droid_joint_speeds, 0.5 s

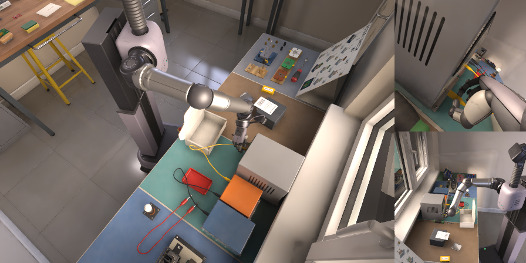R joints 96 20 40 76 81 85 -6, 536 -242 44, 25 -24 -94, -36 -92 14, 2, tips 17 28 90, 17 47 92, 5 38 53, -8 36 46. Torso joints 808. Base. Camera 464 -732 1003, -14 49 -86, 98 21 -4

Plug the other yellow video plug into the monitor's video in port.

[-0.03, -0.02, 0.01, -0.08, 0.03, 0.02, -0.02, 1.00, 0.001, 0.005, -0.003, 0.002, -0.004, -0.005, 0.000, 0.000, 0.000, 0.000, 0.000, 0.000, 0.000, 0.000, 0.000, 0.000]
